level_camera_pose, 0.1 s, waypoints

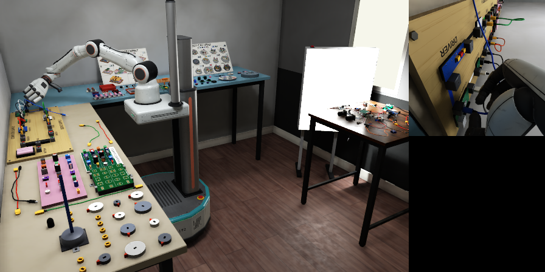R -1127 608 1980, -72 57 -40, 46 -3 -89, 8, tips 24 46 155, 25 88 157, 9 62 103, -14 58 90, -30 55 81. Base. Camera 1516, -1 39 92, 100 2 0
R218652745428557460546497411008t500500500i500500500m500500500r500500500l500500500 B500500500

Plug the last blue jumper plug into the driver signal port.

R231644751440572465544493411009t500499500i500501500m500500502r500500503l500501503 B499499500
